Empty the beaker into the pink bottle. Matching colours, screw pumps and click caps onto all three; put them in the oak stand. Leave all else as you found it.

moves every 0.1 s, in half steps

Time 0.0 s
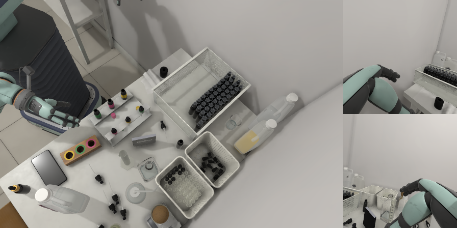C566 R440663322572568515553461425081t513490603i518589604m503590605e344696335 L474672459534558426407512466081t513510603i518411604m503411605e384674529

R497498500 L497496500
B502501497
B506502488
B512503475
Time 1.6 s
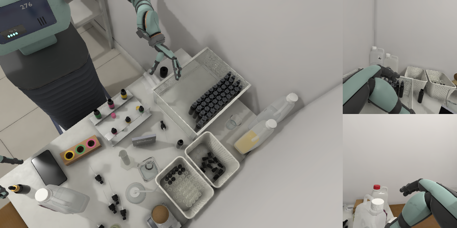C566 R407663271567568472501461408081t513490603i518589604m503590605e336696336 L513672364486558420404512526081t513510603i518411604m503411605e477674476

B520506458
B515504469
B509502481
hold
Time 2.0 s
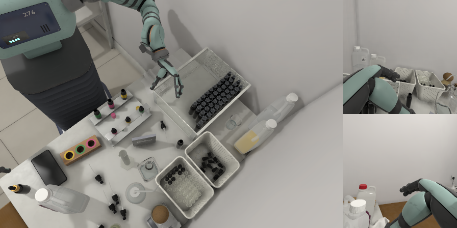C566 R400663265565568466493461408081t513490603i518589604m503590605e334696337 L514672350479558422406512533081t513510603i518411604m503411605e489674462

hold
hold
hold
hold
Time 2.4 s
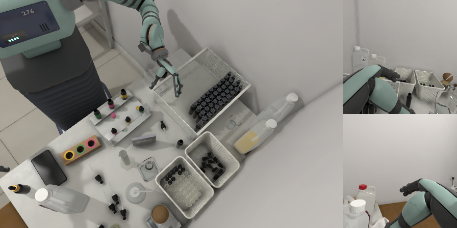C566 R400662266565568466493460408081t513490603i518589604m503590605e334696337 L513671350480558421406512533081t513510603i518411604m503411605e489674462

R500498497
hold
hold
hold
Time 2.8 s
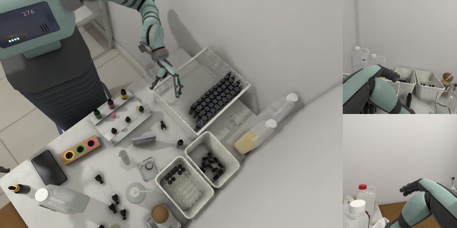C566 R400662266565568466493461408081t513490603i518589604m503590605e334696337 L513672350480558421406512533081t513510603i518411604m503411605e489674462

hold
Li501500500
Lm501500500
Li502500500m502500500
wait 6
Ri501500500
Rm501500500
Ri502500500m502500500
hold
hold
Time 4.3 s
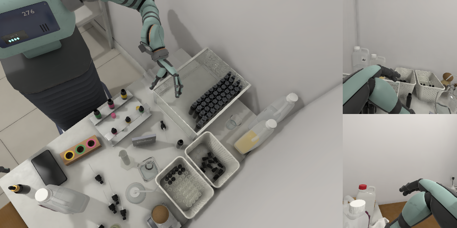C566 R400663266565568466493461408081t513490603i520589604m505590605e334696337 L513672350480558421406512533081t513510603i520411604m505411605e489674462

hold
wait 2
R499504501e513510506 L499504501e496512496
R500522500e532532515 L500520500e490536491
R499538499501500501500e542550516 L499538499501500501500e487554488
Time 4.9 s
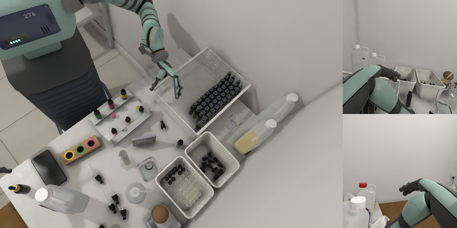C566 R400666266565568466494461408081t513490603i520589604m505590605e337699339 L513675350479558422406512533081t513510603i520411604m505411605e487677461

R499546499e542556516 L499546499e485560489
R500542500e539554516 L500542500e487556494
R497532503e539550508 L497530503499500499500e493548496
R496514504499500499500e538540499 L496512504e498536496
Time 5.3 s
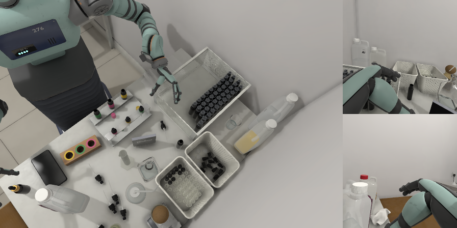C566 R400675265565569467494461408081t513490603i520589604m505590605e346710342 L514684350479559422406511533081t513510603i520411604m505411605e485689459

R497498503e528518499 L496498502499500499500
hold
L497496503
R496498502 L497498503
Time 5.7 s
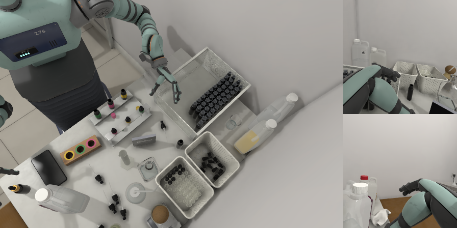C566 R400675266565568466494461408081t513490603i520589604m505590605e350713342 L513684350480558421406512533081t513510603i520411604m505411605e485691459

hold
R499506501497498500500t500504501i500492501m500495500 L507498498503500500500t500496501i500505501m500505500
R499520504494492503500t500510501i500487501m500489500e445502507 L521498497510498498500
R499534510490484505500t500511501i500487500m500488500e403496506 L539496495518498495500t500496501
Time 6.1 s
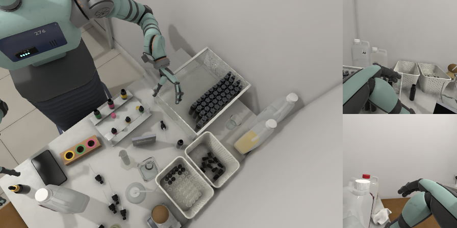C566 R400678266565568467498458409072t513496605i520579606m505582605e345713342 L517684350481562424406511533079t513507604i520416605m505415605e488690458

R498552514485476508500t500513500i500489500m500488500e389490518 L558494490529498491500t500493501i500503500
R498560517483472509500t500511500i500490500m500488500e399484528 L570494488535496491500t500499500i500501500m500501500
R500560518482472508500t500510500i500495500m500490500 L576496488535496491500i500499500
R501556523482470508500t500505500i500496500m500495500 L577496486535496491500
